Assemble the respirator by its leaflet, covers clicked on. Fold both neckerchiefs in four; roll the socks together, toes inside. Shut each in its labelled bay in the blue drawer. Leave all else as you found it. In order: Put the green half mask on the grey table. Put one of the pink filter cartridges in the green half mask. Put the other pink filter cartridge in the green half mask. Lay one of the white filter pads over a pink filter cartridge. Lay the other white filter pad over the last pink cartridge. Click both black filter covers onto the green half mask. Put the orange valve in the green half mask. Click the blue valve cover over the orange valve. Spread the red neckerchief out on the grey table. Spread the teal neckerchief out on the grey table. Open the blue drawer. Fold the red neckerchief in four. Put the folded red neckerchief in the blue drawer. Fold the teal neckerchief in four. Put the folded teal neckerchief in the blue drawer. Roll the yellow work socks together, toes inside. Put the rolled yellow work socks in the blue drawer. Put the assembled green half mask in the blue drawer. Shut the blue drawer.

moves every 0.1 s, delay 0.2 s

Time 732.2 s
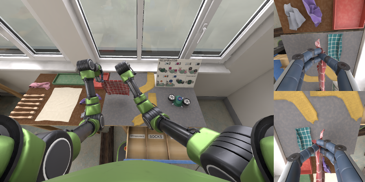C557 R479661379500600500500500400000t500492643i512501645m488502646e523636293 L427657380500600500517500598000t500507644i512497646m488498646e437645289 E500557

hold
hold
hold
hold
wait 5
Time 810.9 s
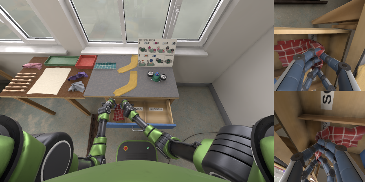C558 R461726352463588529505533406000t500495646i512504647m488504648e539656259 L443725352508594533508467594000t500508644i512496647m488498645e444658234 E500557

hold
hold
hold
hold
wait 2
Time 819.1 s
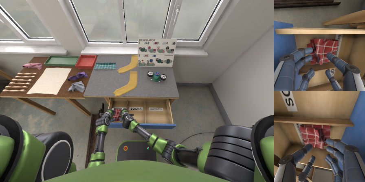C558 R461727326464591519503522402036t500473645i512525646m488525647e548658248 L442727326507597522508478597036t500528645i512474646m488474647e447653214 E500557

R513470506497506495500 L494470507497505499500
R513470506497506495500 L494470508497505499500
R513470506497506495500 L494471507496505499500
R513471507497505495500 L494471507496505499500
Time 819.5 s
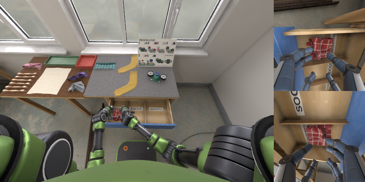C558 R465718329470594518498518402036t500473645i512525646m488525647e549658248 L440717328509598518513481597036t500528645i512474646m488474647e448654217 E500557

R512473507497505495500 L495473507497505499500
R511476506497505495500 L495476506497504499500
R509480504498504496500 L496480505498503499500
R507484503498503497500 L497485503498503499500
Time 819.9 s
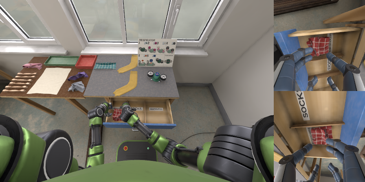C558 R470708331477596516493515401036t500473645i512525646m488525647e547658249 L439708330511598514519484597036t500528645i512474646m488474647e448656222 E500557

L499490501
R502495500
L500498499
hold
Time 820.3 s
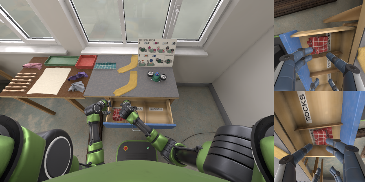C558 R472703332480597515490513401036t500473645i512525646m488525647e546658250 L438703332513599511522486597036t500528645i512474646m488474647e448656225 E500557

hold
hold
R502494508500501499500t500502500i500499500m500498500 L499494508499500501500t500498500i500501500m500502500
R503488517498501497500t500506499i500496499m500495499 L497488517499501502500t500493498i500505499m500505499
R504481528497502495500t500502500i500498500m500498500 L495481529498501503500t500497500i500502500m500502500
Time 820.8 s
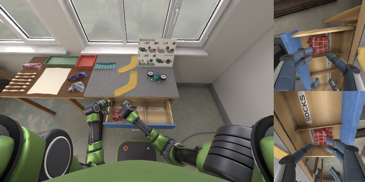C558 R472703332481597515490513401035t500473645i512525646m488525647e546658250 L437703332513599511522486597036t500527645i512474646m488474647e448657226 E500557

R504477535496502494500t500499500i500500501m500501500 L493477537497502504500t500500501
R505476541496503494500 L491475544496502504500i500499500m500499500
R506477545495503494500i500501500 L490477547496502504500t500502500i500499500m500499500
R507483549496503494500 L489483550497502504500
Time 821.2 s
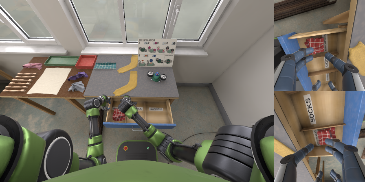C558 R473697342486598512489510401032t500475645i512524647m488523646e539656259 L435697342509599508524490597031t500525645i512476646m488476646e444658240 E500557

R507488551496502495500 L488489552498501503500
R507493552497502496500 L488494553498501503500
R507495553497502496500 L488496554498501503500
R507496553497502496500 L489497554499501503500
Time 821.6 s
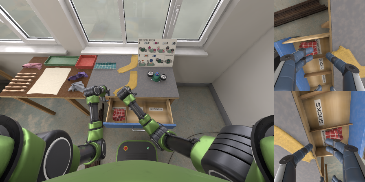C558 R475692358493600506486505401033t500474645i512524646m488525647e530651273 L431692359506600504526495596033t500526645i512476646m488476646e440657260 E500557

R507497553498501497500 L489497553499501503500
R507497549498501497500 L489497549499501503500
R507497543498501498500 L490497544
R505497534498501498500 L492497535499501502500
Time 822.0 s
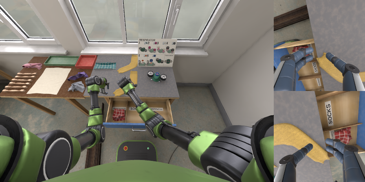C558 R478691376497600503485502401033t500474645i512524646m488525647e524642288 L427692377502600501527498596033t500526645i512476646m488476646e437652278 E500557

R505497526 L495498526
R503498514500501499500 L497498515
R502498506
hold
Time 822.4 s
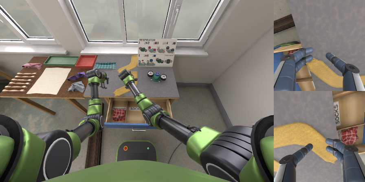C558 R479691388500600500484500401033t500474645i512524646m488525647e521635296 L424691389500600499528500596033t500526645i512476646m488476646e435647288 E500557

hold
L501499499
hold
B502501500
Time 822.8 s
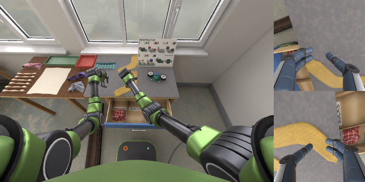C558 R479691389500600500483500401033t500474645i512524646m488525647e521635297 L424691390500600500528500596033t500526645i512476646m488476646e435646288 E500557

B508506500
B516512500
B524518500
B532524500
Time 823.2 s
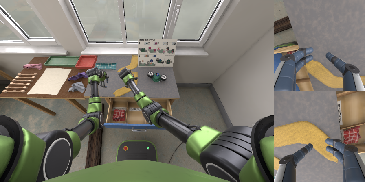C558 R477690393500600501483501401033t500474645i512524646m488525647e519634300 L421690394500600500528500596033t500526645i512476646m488476646e432646292 E500557

B539529500
B545532500
B549535500
B551537499
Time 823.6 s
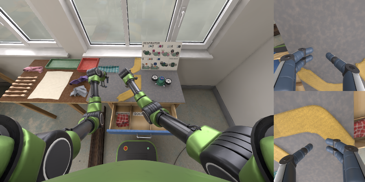C557 R477687396500600500483500401033t500474645i512524646m488525647e519630304 L421687397500600500528500596033t500526645i512476646m488476646e432642296 E500557

B552538499
B552538500
B551538500
B548536500
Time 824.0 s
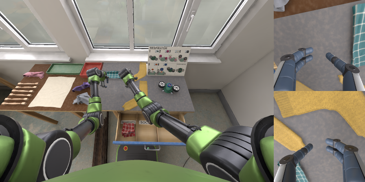C558 R479690393500600500483500401033t500474645i512524646m488525647e521633301 L424690393500600500528500596033t500526645i512476646m488476646e435645292 E500557

B543532500
B537527500
B531523500
B524517500
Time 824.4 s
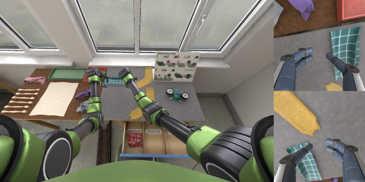C558 R479690391500600500483500401033t500474645i512524646m488525647e521633298 L423690392501600500528500596033t500526645i512476646m488476646e435645290 E500557

B516511499
B507505500
hold
hold
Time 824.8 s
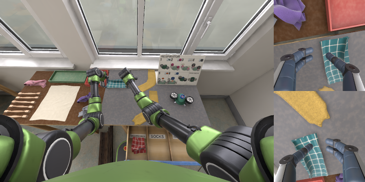C558 R482687387500600500483500402033t500474645i512524646m488525647e524631294 L427688388500600500529500596033t500526645i512476646m488476646e438643286 E500557

hold
hold
hold
hold
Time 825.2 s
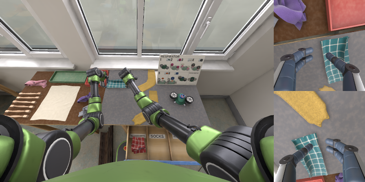C557 R482687388500600501483501402033t500474645i512524646m488525647e523631296 L426687389500600500529500596033t500526645i512476646m488476646e437643288 E500557

hold
hold
hold
hold
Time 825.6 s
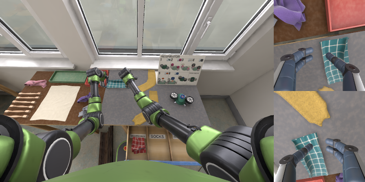C558 R482687387500600500483500402033t500474645i512524646m488525647e524631295 L427687388500600500529500596033t500526645i512476646m488476646e437643287 E500557

hold
R501503501t500501500i500499500m500499500 L501503501500499500500t500499500m500501500
R501506502500499500500t500507498i500495499m500495499 L502506502500498500500t500493498i500505499m500505499
R502511504500498500500t500503499i500498499m500498499 L503510503500497500500t500497500i500502500m500502500
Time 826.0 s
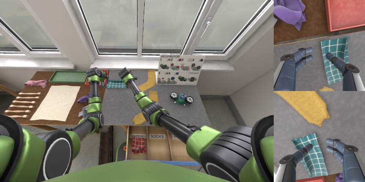C558 R482687388500600500483500402033t500474645i512524646m488525647e523631295 L426688389500600500528500596033t500526645i512476646m488476646e437643287 E500557

R502514506500497500500t500508497i500493498m500493498 L504513504500497500500t500491497i500507498m500507498
R502517508t500498502i500501501m500501501 L504516505500496501500t500502501i500499501m500499501
R501518508500497501500t500497502 L504518506500496501500
R501519507 L504519505500496501500
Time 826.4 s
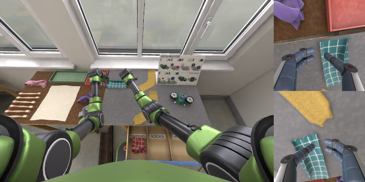C558 R482693390500600500485500401024t500479644i512520646m488521646e523629297 L427693391500600499524501597024t500520644i512480646m488480646e437642288 E500557

R502519505500498500500 L503518504
R502517503500499500500 L502517502501498500500m500499500
R502516501500499500500 L501515501
R501512500 L501513500
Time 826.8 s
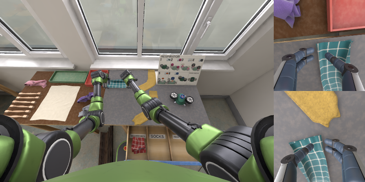C558 R482699392500600499487500401029t500476646i512522647m488522647e522626300 L428699392500600499521501598029t500523645i512478647m488478647e438642289 E500557

R501509499 L501509499
R501506498 L501505499
hold
hold
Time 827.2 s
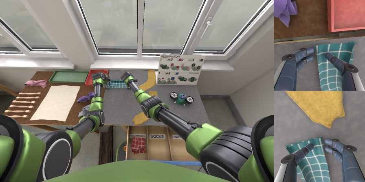C558 R483703392500600499488499401029t500476646i512522647m488522647e521624302 L428703392500600500521500598029t500523645i512478647m488477647e438642289 E500557

hold
R501499499 L501499499
hold
R501499499 L501500499
R501501499 L501501499
R501502499 L501503499
R501503499 L501503499
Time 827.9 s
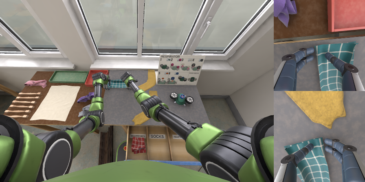C558 R482703392500600500488500401029t500476646i512522647m488522647e521624302 L428703392500600500521500598029t500523645i512478647m488477647e438642289 E500557

R501503498 L501504499
R501504498t500499500 L501504499
R501503498 L501505499
Lt500501501
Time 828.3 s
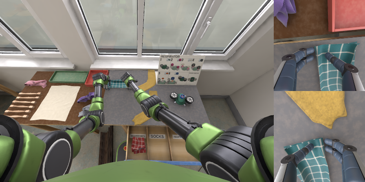C557 R482704393500600500488500401028t500477645i512522647m488522647e521624302 L428704392500600500521500598029t500523645i512478647m488477647e438642290 E500557

L501504499499500500500
Lt500502501
Rt500498501
Lt500503501
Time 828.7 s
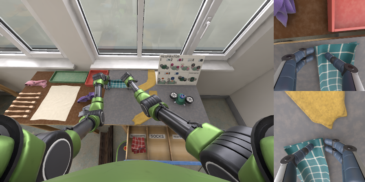C557 R482704393500600500488500401029t500477645i512522647m488523647e521623303 L428704393500600500521500598028t500522645i512477647m488477647e438641291 E500557

hold
Lt500504501
Rt500502501i500495500m500495500 Lt500498501i500504500m500505500
Rt500504501 Lt500496501i500505500
Rt500504500i500495500m500494500 Li500505500m500505500
Rt500505500i500495500m500494500 Lt500495500i500505500m500505500
Rt500505500i500495500m500494500 L500504496t500495500i500505500m500505500
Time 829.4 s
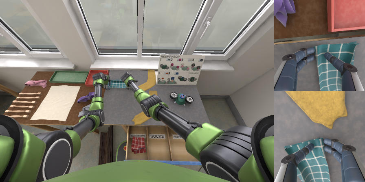C557 R482704393500600501488501401023t500479646i512519647m488519647e521623303 L428704394500600501521499598023t500520646i512481647m488481647e438641291 E500557

Rt500505500i500495500m500494500 Lt500495500i500505500m500505500
Rt500505500i500494500m500494500 Lt500495500i500506500m500505500
R501504497t500504500i500494500m500494500 Lt500496500i500506500m500505500
Rt500504501i500494500m500494500 Lt500501501i500506500m500506500
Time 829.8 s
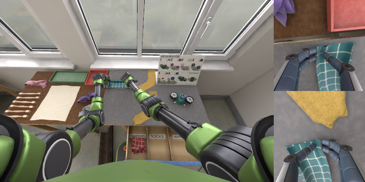C557 R482704393500600501488501401011t500484645i512513647m488512647e521623303 L428704393500600501521499598012t500515645i512486647m488486647e438641290 E500557

Rt500504500i500494499m500494499 Lt500502500i500506499m500506499
Rt500504500i500494499m500494499 Li500507499m500506499
Rt500499500i500494500m500494500 Li500507499m500506499
Rm500494500 Lm500506500
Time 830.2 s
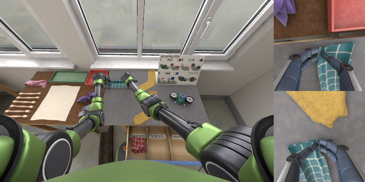C557 R482704393500600501488501401002t500488646i512507647m488507647e520623303 L428704393500600500521500598007t500515645i512491647m488491647e438641290 E500557

Rt500501500i500499499m500498499 Li500506500m500506500
R502504497t500512496i500492496m500492496 Lt500501501i500505500m500506500
R502503498t500521490i500485492m500485491 L501504499t500495499i500504498m500505498
Rt500527485i500480489m500479488 Lt500484494i500511494m500512494
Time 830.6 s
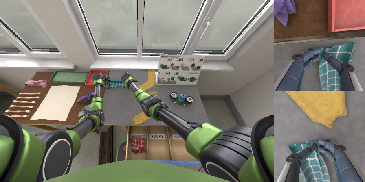C557 R482704393500600500488500401000t500487646i512504647m488504647e521623304 L428704393500600500521500598003t500516645i512497647m488495647e438641291 E500557

R502503497 Lt500476488i500517490m500519489
R502503497 Lt500476487i500518490m500520489
Rt500524487
hold
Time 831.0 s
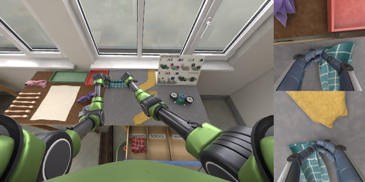C557 R482704393500600500488500401000t500491644i512502646m488503647e521623303 L428705393500600500521500598000t500512644i512499645m488498646e438641291 E500557

R502504498 L500503498
L500504498
hold
R502503497
hold
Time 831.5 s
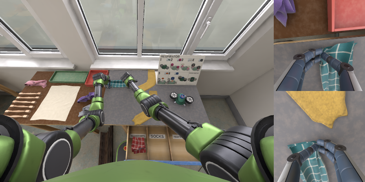C557 R482704393500600500488500401000t500491644i512502646m488503647e521623303 L428705393500600500521500598000t500512644i512500645m488499646e438641291 E500557

hold
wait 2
R502504498
hold
hold
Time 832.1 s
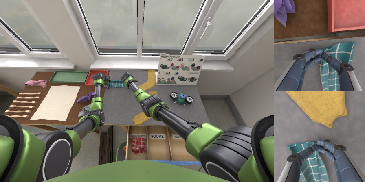C557 R482704393500600500488500401000t500491644i512502646m488503647e521623303 L428705393500600500521500598000t500512644i512500645m488499646e438641291 E500557

hold
R502500497 L500499497
R501496497 L500494495500499499500
R500490496500499500500 L499488493
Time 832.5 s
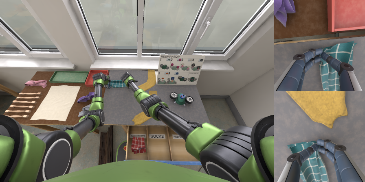C557 R482704393500600500488500401000t500491644i512502646m488503647e521623303 L428705393500600500521500598000t500512644i512500645m488499646e438641291 E500557

R500484496501497499500 L498483491501498498500
R499479496501496499500 L498479488502498498500
R499478495501496499500 L497478485502497497500
R497478496502496499500 L497478484502496497500
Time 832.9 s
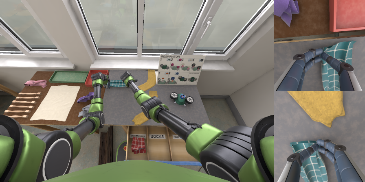C558 R482700391501600501491501400000t500491644i512502646m488503647e522626299 L428700390502600501519499598000t500512644i512500645m488499646e438643286 E500557

R497480496502495499500 L496479483502496497500
R496481496502495499500 L496480482502496496500
R496481496502494499500 L496481481502496496500
R496482495502494499500 L496481480502496496500
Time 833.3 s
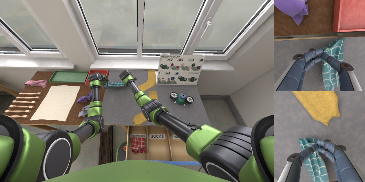C558 R480693391502600503496503400000t500491644i512502646m488503647e522629297 L427693385506600504515495599000t500512644i512500645m488499646e438646280 E500557

R495483495502494499500 L496482479503495495500
R494484495502494499500 L496483478503495495500
R494485495502493499500 L497484477503495495500
R493485495502493498500 L497485476503495495500
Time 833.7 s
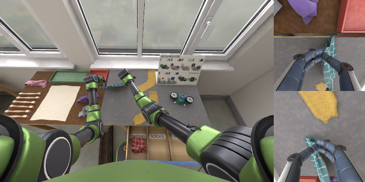C558 R478687390502600505504505400000t500491644i512502646m488503647e523631295 L426688378511599508509491599000t500512644i512500645m488499646e438649274 E500557

R493486494503493498500 L497485476503495495500
R492486494503493499500 L497486475503494494500
R492488494503492499500 L497487474503494494500
R491488494503492499500 L498488474503494494500
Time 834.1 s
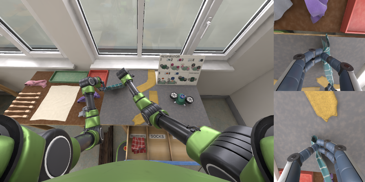C557 R475683388504600509512508401000t500491644i512502646m488503647e522632293 L424683371516598512502487599000t500512644i512500645m488499646e438652266 E500557

R491489494503492498500 L498489474504494494500
R490490493503492498500 L498490473504494494500
R489491493503492498500 L499491473504494494500
R489492492503491499500 L499492473504494494500
